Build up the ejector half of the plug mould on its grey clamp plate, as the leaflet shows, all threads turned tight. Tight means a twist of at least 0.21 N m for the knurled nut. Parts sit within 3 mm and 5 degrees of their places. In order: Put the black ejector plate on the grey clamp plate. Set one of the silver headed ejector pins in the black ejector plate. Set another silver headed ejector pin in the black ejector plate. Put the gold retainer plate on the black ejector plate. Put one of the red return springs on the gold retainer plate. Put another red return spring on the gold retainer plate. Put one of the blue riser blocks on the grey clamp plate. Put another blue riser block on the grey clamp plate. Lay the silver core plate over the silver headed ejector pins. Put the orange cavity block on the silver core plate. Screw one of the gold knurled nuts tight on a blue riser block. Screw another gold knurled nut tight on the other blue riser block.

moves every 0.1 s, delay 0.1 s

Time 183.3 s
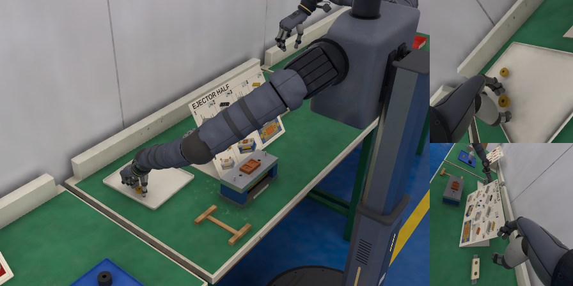C535 R575692694499600499407499464039t515520624i524574626m506574625r490540566l478539560e670646678 L436775578500600500559500419046t515484625i524423625m506423625r490460566l479461560e492681509

hold
Lt500498500m500501500
Lt500494500i500505500m500505500
hold
Lt500495500i500505500m500505500
Lt500495500i500505500m500505500
Lt500495500i500504500m500505500
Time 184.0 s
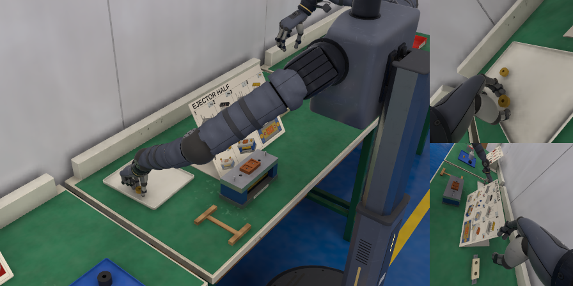C535 R575692694499600499407499464039t515520624i524574626m506574625r490540566l478539560e670646678 L436775578500600500559500419035t515478625i524428625m506428625r490460566l479461560e492681509

Lt500495500i500505500m500505500
Lt500495500i500504500m500505500
Lt500499500i500505500m500505500
Lt500498499i500501500m500501500
Lt501492498i499502499m500502499l500500499
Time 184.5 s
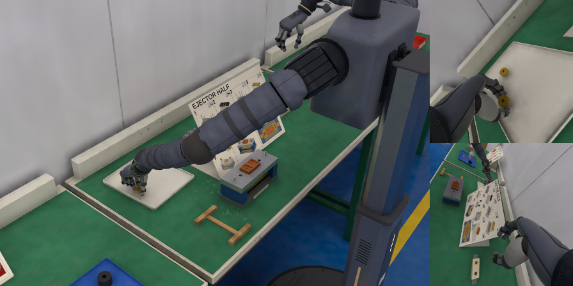C535 R575692694499600499407499464039t515520624i524574626m506574625r490540566l478539560e670646678 L436775578500600500559500419025t515473625i524433626m506435626r490460566l479461560e492681509

Lt501486496i499504498m500504498r500500497l501500497
Lt501483495i499507498m500506497
Lt501485496r500500497l501499497
Li499508498r500500497l501499497
hold
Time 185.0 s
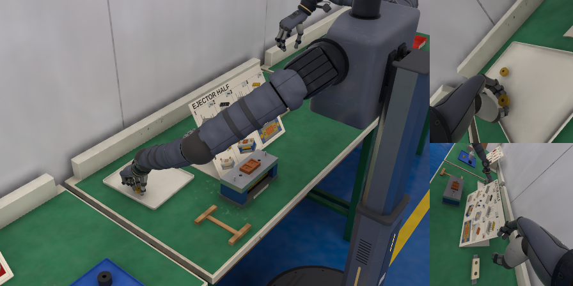C535 R575692694499600499407499464039t515520624i524574626m506574625r490540566l478539560e670646678 L436775578500600500559500419022t515471624i524433625m506435625r490460563l479461557e492681509

Lr500500497l500500498
hold
L506496500500502500500r500499497l500500498
L515489498500504500500
L527482496500508500500
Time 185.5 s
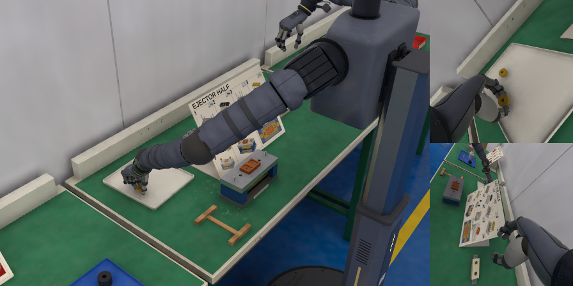C535 R574692694499600499407499464039t515520624i524574626m506574625r490540566l478539560e670646678 L438774578500600500557500418022t515471624i524433625m506435625r491459558l479460553e492681508

L539476495500512500500r499499498l500499499
L546474494500515499500
L549474493500518499500e499477469
L550476494500519499500r500498499l500499499e499477474
L549478494500519499500
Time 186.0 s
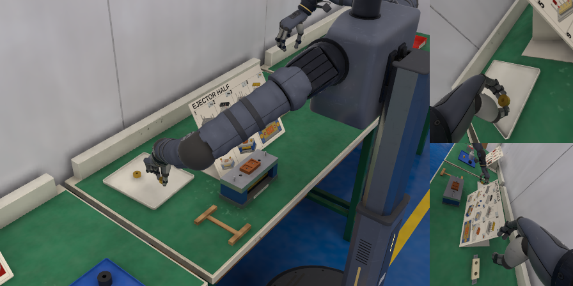C535 R575692694499600499407499464039t515520624i524574626m506574625r490540566l478539560e670646678 L460761575499600500534500406022t515471624i524433625m506435625r490458556l479459552e492672490

L548481494500520499500
L548482494500520499500
L549484493500519499500
L550485493500519499500
L552486493500519499500
